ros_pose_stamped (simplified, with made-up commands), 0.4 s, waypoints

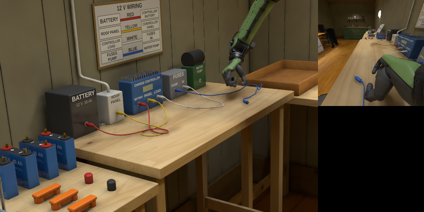R 265 -414 56, -13 54 -84, 94 33 7, 18, tips 17 24 106, 17 70 108, 6 44 74, -10 40 66. Base. Camera 1095 1354 530, -25 -93 -27, -96 27 -6
pose: {position: {x: 0.2654, y: -0.4137, z: 0.0557}, orientation: {x: -0.547, y: -0.786, z: -0.192, w: 0.213}}
gripper: {position: 0.0185}
thumb: {thumb_x: 0.0169, thumb_y: 0.0236, thumb_z: 0.1061}
index: {index_x: 0.0168, index_y: 0.0703, index_z: 0.1075}
middle: {middle_x: 0.0061, middle_y: 0.0438, middle_z: 0.0744}
ring: {ring_x: -0.0099, ring_y: 0.0403, ring_z: 0.0664}
base: {forward: 0.0000, left: 0.0000, turn_left: 0.000}

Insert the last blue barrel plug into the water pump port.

pose: {position: {x: 0.2658, y: -0.4048, z: 0.0493}, orientation: {x: -0.555, y: -0.784, z: -0.189, w: 0.204}}
gripper: {position: 0.0164}
thumb: {thumb_x: 0.0169, thumb_y: 0.0256, thumb_z: 0.1062}
index: {index_x: 0.0168, index_y: 0.0683, index_z: 0.1075}
middle: {middle_x: 0.0061, middle_y: 0.0439, middle_z: 0.0744}
ring: {ring_x: -0.0099, ring_y: 0.0403, ring_z: 0.0665}
